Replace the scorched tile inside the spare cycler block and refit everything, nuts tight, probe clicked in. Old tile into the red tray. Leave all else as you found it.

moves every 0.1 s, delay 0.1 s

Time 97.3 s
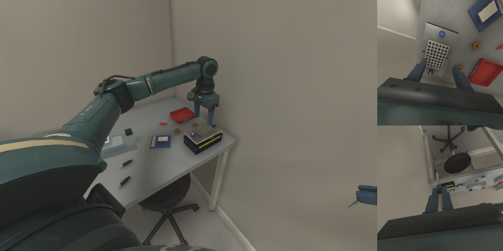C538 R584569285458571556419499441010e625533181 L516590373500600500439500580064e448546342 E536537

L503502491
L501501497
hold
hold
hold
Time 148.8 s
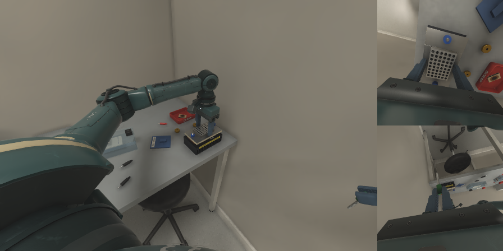C538 R584570285458571556419499441010e625533181 L517600370500600500441500581066e447553342 E536537

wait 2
L500492499
L499483500
L496478502500498500500
L491480505500496500495
L489486507500492500500
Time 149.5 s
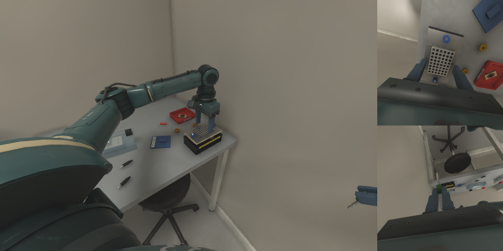C538 R584570285458571556419499441010e625533181 L516594370500600500440500580066e447551342 E536537

L488492507500488500495
L485496509500485500500
L481498511500484500496
L478500513499482500500
L477501513499482500496
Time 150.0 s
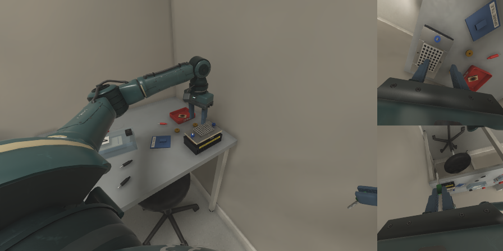C538 R584570285458571556419499441010e625533181 L509590374500600501424500565052e442550341 E536537

L478501513500482500500
L479500513500482500495
L479500513500482500500
L479501512500482500496
L481503511500482500500
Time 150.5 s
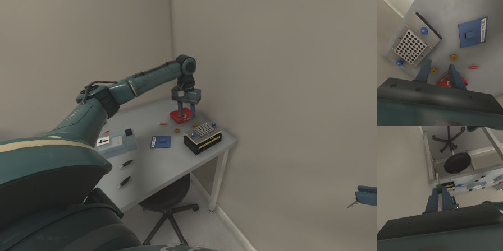C538 R584570285458571556419499441010e625533181 L497590381500600500407500536043e436550340 E536537

L483505510500483500496e492498498
L486508509500485500500e493498498
L488511508500487500500
L489521506500492500500
L490530506
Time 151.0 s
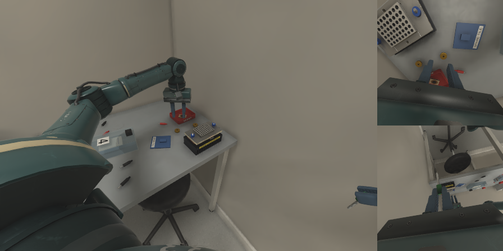C538 R584570285458571556419499441010e625533181 L489594387500600500400500508035e432550338 E536537

L494529504
L498521502500500500500
L500511500
hold
hold
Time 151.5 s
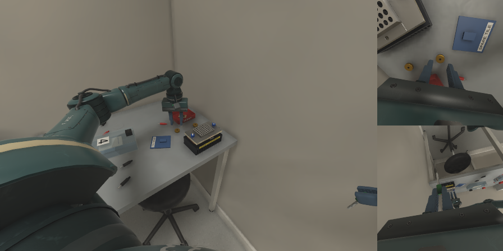C538 R584570285458571556419499441010e625533181 L486606388500600500400500505035e430554337 E536537

hold
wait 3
L500507500
L500515500
L500521500
L500521501
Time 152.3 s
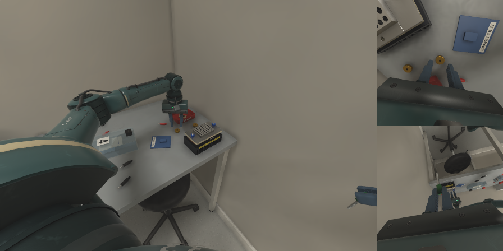C538 R584570285458571556419499441010e625533181 L486609388500600500400500505035e430555337 E536537

L500517500
L500512500
L500507500
hold
hold
